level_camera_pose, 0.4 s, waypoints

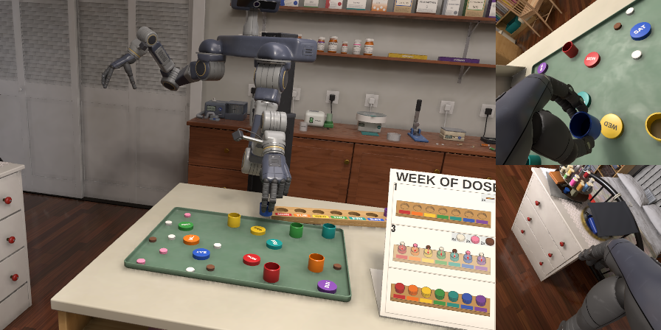R -523 190 1760, 0 100 0, -94 0 -35, 96, tips 15 -12 123, 21 106 124, 4 106 125, -13 107 122, -28 104 102. L 80 405 1056, 0 100 0, -7 0 100, 28, tips 15 -24 124, 24 -67 126, 7 -67 125, -10 -41 57, -21 -40 52. Base. Camera 1290, 2 27 96, 100 -7 0
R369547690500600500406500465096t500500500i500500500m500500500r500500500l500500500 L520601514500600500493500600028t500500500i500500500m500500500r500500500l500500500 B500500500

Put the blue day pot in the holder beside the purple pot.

L543601523500600500493500600014t502483496i498508498m500508497r499498499l500499499
